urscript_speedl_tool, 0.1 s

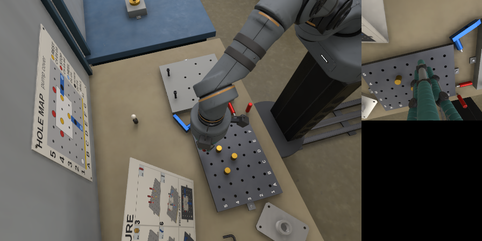R 53 654 258, -1 100 0, -71 -1 71, 14. Base. Camera 1606, -4 88 47, 100 4 0

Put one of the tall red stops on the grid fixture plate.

speedl(in_tool([-0.008, -0.011, 0.007, 0.00, 0.00, 0.00]), a=5)
rq_move(254)
set_base([0.000, 0.000, 0.00])
